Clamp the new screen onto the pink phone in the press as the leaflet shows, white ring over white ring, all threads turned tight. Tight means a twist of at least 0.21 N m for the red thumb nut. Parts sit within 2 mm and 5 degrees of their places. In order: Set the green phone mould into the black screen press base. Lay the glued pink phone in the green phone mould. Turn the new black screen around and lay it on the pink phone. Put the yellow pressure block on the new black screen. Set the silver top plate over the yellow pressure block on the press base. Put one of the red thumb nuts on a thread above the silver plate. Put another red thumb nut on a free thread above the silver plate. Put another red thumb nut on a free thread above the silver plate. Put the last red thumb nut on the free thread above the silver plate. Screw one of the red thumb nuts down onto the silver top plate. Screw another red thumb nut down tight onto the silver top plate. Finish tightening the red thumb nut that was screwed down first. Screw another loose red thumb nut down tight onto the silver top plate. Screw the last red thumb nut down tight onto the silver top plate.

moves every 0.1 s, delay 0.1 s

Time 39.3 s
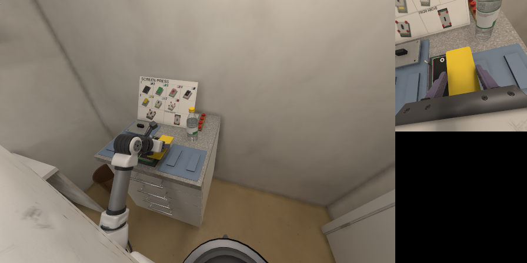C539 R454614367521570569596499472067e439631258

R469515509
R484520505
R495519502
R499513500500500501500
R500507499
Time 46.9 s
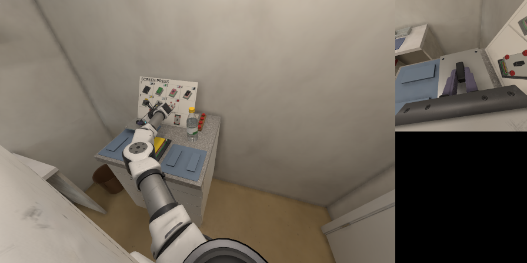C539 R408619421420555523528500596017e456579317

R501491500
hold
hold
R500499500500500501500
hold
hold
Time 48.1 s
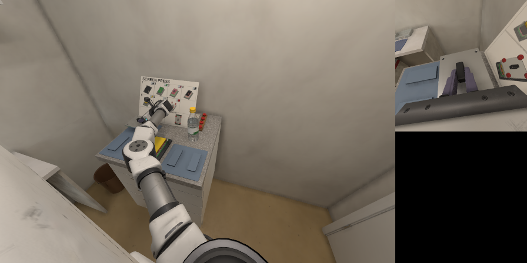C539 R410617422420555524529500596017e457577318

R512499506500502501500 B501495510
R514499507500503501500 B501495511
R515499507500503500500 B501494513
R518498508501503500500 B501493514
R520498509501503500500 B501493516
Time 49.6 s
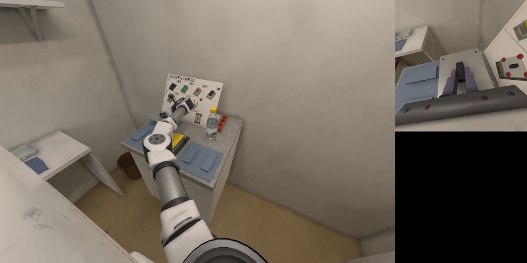C539 R444617436426555539547500588017e469577325

R532499509500505500500 B502489525
R533499509500505500500 B502489525
R532499508500505500500 B502488525
R533498507500505500500 B502488525
R533498506500505500500 B502488525
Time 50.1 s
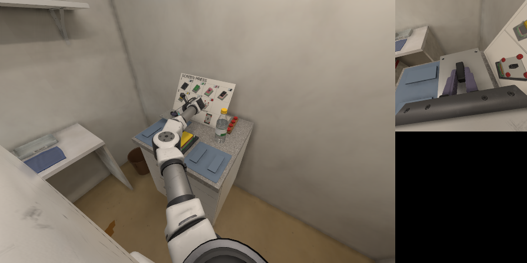C539 R461617441430555546555500584017e476577328

R533499505500505501500 B502489524
R531499505501505501500 B502489524
R531499505501505500500 B502489524
R530499504500504500500 B502489523
R530499503500504500500 B502490522
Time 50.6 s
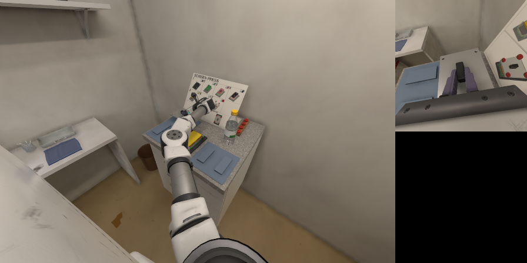C539 R478616444434554552562500578017e482577330

R529499502500504500500 B502490522
R527499502500504500500 B502491521
R526498501500504500500 B501491520
R525498501501504500500 B501491518
R523498501501504501500 B501492517
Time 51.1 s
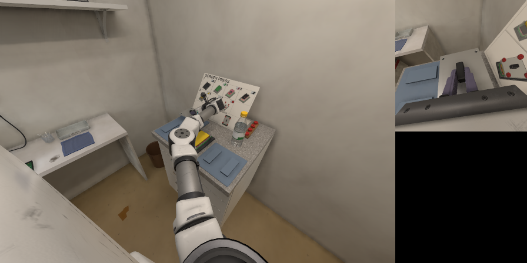C539 R493617445438555556568500574017e488577332

R522499500500504501500 B502493516
R520500500500503500500 B501493515
R518499500500502500500 B501494514
R516498499500502500500 B501494512
R513498499500502500500 B501495510
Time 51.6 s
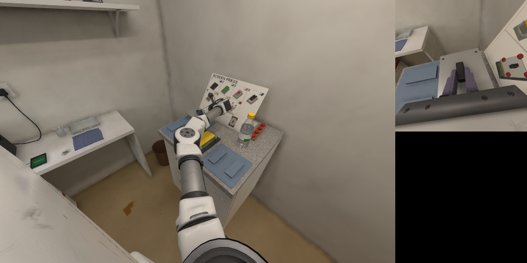C539 R504616446441554560572500570017e492577333

R512499500501502500500 B501496509
R510498500 B500497507
R507499500500501500500 B500497506
R505499499 B500498504
R503499499
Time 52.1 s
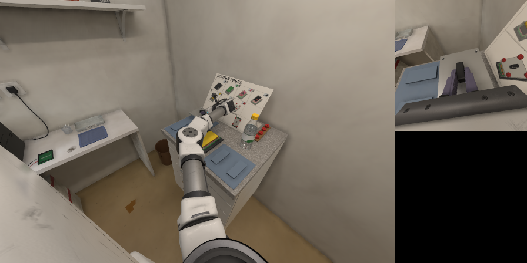C539 R509617446443555562574500568017e494577333

R501499500
hold
hold
hold
R499498494500505500500
R497497487500511500500
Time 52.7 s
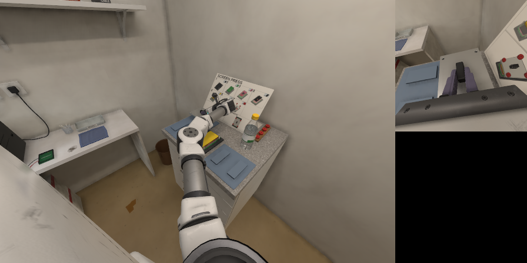C539 R509617446443555562574500568017e495577333

R493494478500518500500
R492493471500525501500
R491491464500530501500
R490489458500534500500
R490487454500536500500
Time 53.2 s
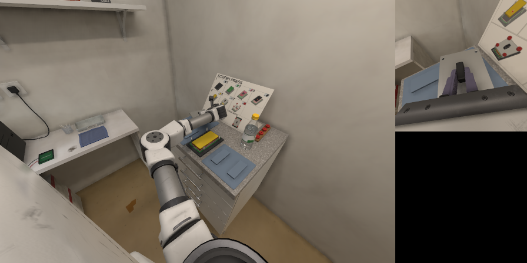C539 R507614434469555578593500537017e464573322

R491487453500537500500e439485441
R492488452500537501500e450475439
R492489451500537501500
R493492457500531500500
R493495467500523499500e489467467
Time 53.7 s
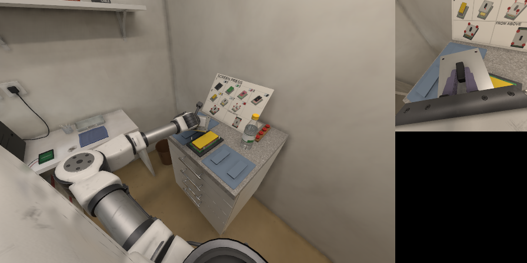C539 R502609409524555580596501471017e433563292

R494498474500518500500e490492476
R494499477501517500500e485523478
R495504478501519500500e483550480
R496512479501521499500e486566485
R499515484500517499500
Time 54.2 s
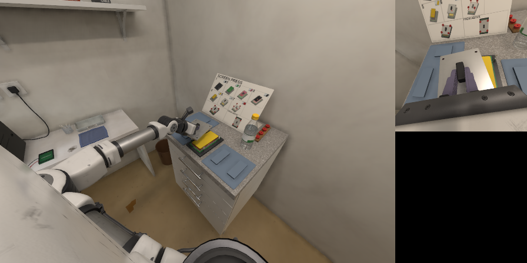C539 R499608395551556565578501438017e426565278

R500512492501509499500
R501507498
R500503499500501499500
R500501500
hold
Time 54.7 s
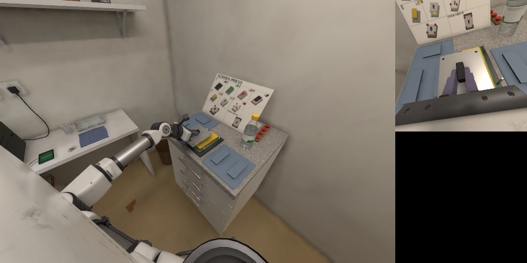C539 R499615390562555556567500426017e425581275

hold
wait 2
R505499499
R511499499
R518499498
R522500498
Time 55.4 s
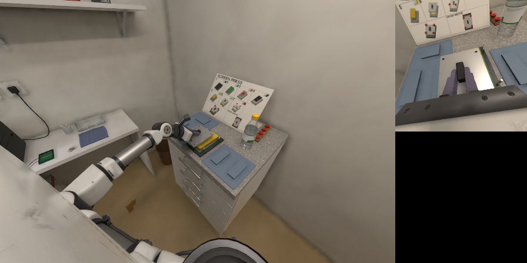C539 R501615390562555556567500426017e425580276

R523500498
R523499498
R515501498
R508503499
R503504500
